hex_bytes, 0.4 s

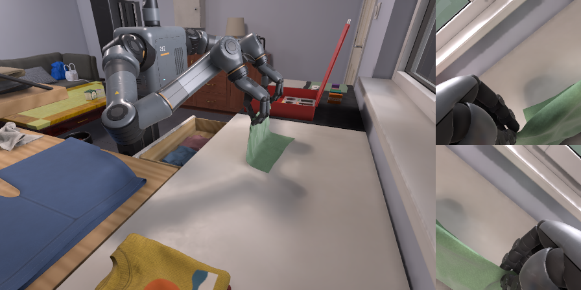R 116 282 716, -5 100 2, 92 5 -39, 0, tips 16 46 120, 24 57 124, 6 57 124, -13 54 121. L 206 282 925, -5 100 1, -92 -5 40, 0, tips 15 -45 120, 24 -56 124, 6 -56 124, -13 -51 121. Base. Camera 1199, 0 47 88, 100 0 0

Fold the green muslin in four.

8066B595088B8117FFFFF8008008008008008008008008008008008007FA95095576F80C800FFF800800800800800800800800800800800800800800800
